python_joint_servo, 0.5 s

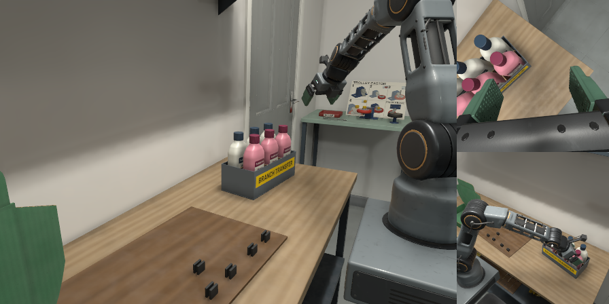R joints 56 18 99 19 25 -28, 400 -455 311, 47 -45 -76, -68 -73 1, 94. Torso joints 583. Base. Camera 132 711 456, 46 -84 -28, -88 -48 0
arm.servo_j([0.974, 0.315, 1.723, 0.339, 0.431, -0.492])
arm.gripper.move(0.094)
torso.move(0.583)
base.move(0.000, 0.000, 0.000)

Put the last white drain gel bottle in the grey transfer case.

arm.servo_j([1.110, 0.150, 1.843, 0.339, 0.488, -0.510])
